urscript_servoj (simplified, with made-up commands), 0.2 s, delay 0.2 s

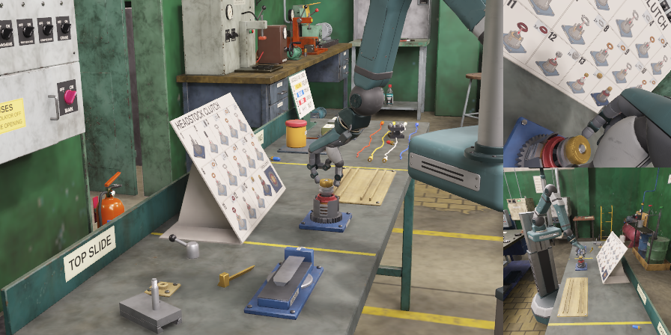R joints -17 37 128 -22 -13, 514 145 105, 6 -12 -99, 89 46 0, 24, tips 15 20 124, 15 74 126, 6 44 74. Torso joints 778. Base. Camera -849 923 543, 89 -38 -25, -40 -92 -2
servoj([-0.2947, 0.6390, 2.2332, -0.3878, -0.2277])
rq_move(192)
set_thumb([0.015, 0.020, 0.124])
set_index([0.015, 0.074, 0.126])
set_middle([0.006, 0.044, 0.074])
set_torso([0.778])
set_base([0.000, 0.000, 0.0000])

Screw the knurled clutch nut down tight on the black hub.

servoj([-0.2945, 0.6388, 2.2335, -0.3880, -0.2268])
rq_move(217)
set_thumb([0.015, 0.026, 0.124])
set_index([0.015, 0.068, 0.125])
set_base([0.000, 0.000, -0.0001])
